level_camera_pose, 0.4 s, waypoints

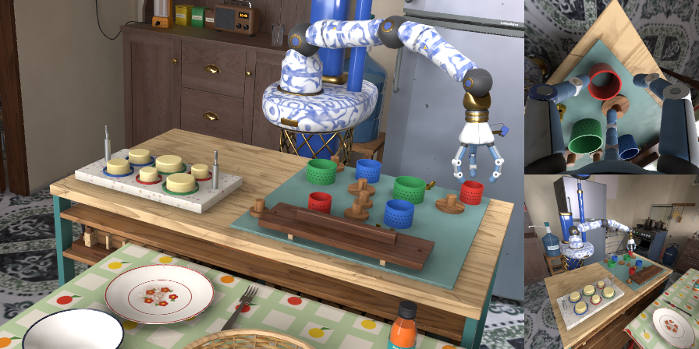R 612 615 1589, 10 98 -19, -18 -17 -97, 71, tips 0 -44 146, 38 22 146, -38 22 147. Base. Camera 698, 2 38 93, 100 -6 0
R653654647510598481482483403071t500500500i500500500m500500500 B500500500

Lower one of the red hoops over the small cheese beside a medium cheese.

R652661649510598481482483403072
